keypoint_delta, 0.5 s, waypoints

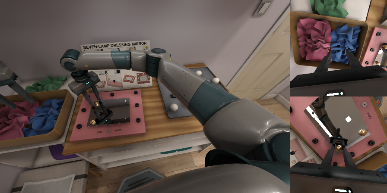R -286 504 399, 0 100 0, -59 0 -81, 37. L -568 413 314, 0 100 0, 90 0 43, 60. Base. Head -19 49. Camera 568, 0 76 65, 100 0 0

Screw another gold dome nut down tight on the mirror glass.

R554460513489500506509500494 L500500500
